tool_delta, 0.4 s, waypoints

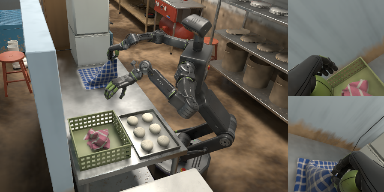R -179 792 1653, -24 97 5, -95 -24 22, 0, tips 16 46 121, 21 58 125, 4 53 123, -13 52 122, -27 54 109. L -109 743 1116, -31 94 -13, 87 33 38, 68, tips 15 -5 124, 21 -88 125, 4 -88 125, -12 -88 121, -28 -90 109. Camera 1804, 4 55 84, 100 -7 0

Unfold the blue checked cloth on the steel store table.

R580439498500509467500t501511495i500487495m500498499r500500500l500499500 L500500500500500500500t500500500i500500500m500500500r500500500l500500500
